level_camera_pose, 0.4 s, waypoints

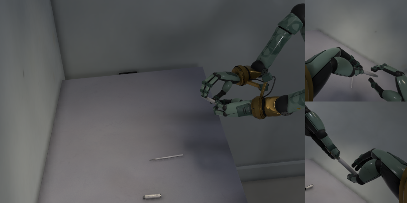R 111 783 1352, -66 62 -43, -62 -77 -15, 19, tips 13 23 104, 18 55 105, 4 55 105. L 137 771 1293, -47 24 85, 86 -10 50, 0, tips 14 -34 105, 18 -42 105, 4 -48 107. Camera 1022, -4 50 86, 100 8 0
R528696588434562457438423485019t500500500i500500500m500500500 L534693573453524585586490550000t500500500i500500500m500500500

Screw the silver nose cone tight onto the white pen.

R529694589428563473439423483019m500499500 Lt498494498i500500499m500507497
